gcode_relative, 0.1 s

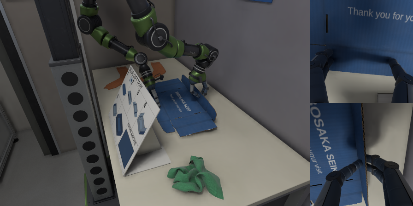R 498 -97 67, 20 -2 -98, 98 -7 20, 0, tips 0 -5 144, 12 11 146, -12 11 146. L 287 35 19, 26 0 -97, -6 -100 -2, 126, tips 0 72 146, 12 -70 146, -12 -71 146. Base. Camera -3 -937 625, 24 81 -53, 95 -30 -4

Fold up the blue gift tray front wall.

T1 G91 G1 X-4.2 Y0.4 Z9.1 A-0.2 B-1.9 C0.0 S0.0
T2 G91 G1 X0.0 Y0.0 Z0.0 A0.0 B0.0 C0.0 S110.4
